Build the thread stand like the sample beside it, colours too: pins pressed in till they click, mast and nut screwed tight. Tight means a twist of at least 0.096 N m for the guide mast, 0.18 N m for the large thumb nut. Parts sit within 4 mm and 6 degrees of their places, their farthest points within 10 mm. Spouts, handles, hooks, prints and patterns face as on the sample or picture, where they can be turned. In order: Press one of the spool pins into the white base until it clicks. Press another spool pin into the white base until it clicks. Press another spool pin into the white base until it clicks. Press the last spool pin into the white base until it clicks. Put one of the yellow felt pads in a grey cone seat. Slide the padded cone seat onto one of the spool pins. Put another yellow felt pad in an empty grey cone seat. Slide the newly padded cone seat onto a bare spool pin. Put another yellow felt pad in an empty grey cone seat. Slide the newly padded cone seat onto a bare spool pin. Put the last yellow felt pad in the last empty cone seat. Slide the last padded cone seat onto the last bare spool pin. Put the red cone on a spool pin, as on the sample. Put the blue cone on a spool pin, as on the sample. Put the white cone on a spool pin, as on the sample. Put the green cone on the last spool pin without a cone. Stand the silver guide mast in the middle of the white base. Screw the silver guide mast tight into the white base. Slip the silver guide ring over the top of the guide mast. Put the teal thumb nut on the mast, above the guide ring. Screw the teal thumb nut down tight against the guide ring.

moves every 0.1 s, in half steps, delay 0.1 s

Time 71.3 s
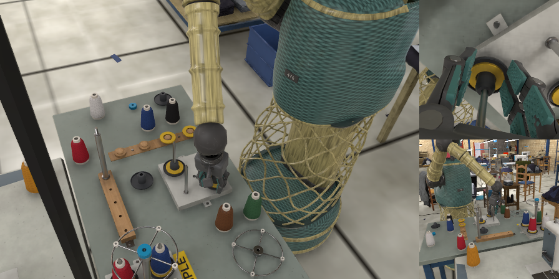C545 R518728434509598520409500542044e505592512

hold
R500488500
R500474500
R500450500
R500430500
R500416500e506462535
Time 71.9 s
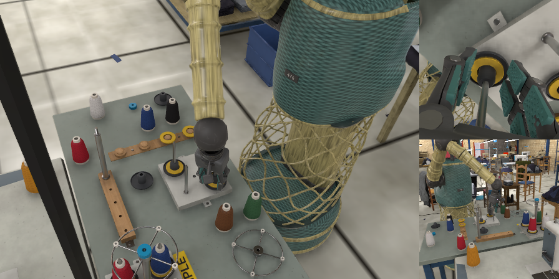C545 R518720434509598520409499542044e506586516

R500412503e504462539
R494414516500504500500e506456550
R491420531498510501500e507450561
R483434559495520504500e505444578
R475450582494528505520
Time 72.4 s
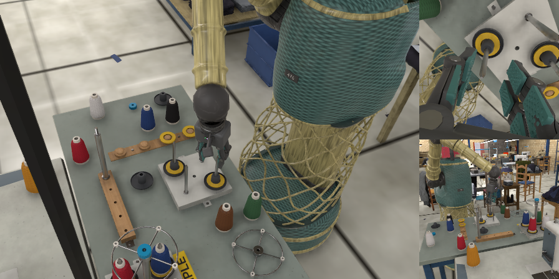C545 R516698439509598518412499547044e508573532

R472470594494530505500
R471484600494532505500
R471496600492532506500
R471506600493532507500e515462583
R470520598496530508500
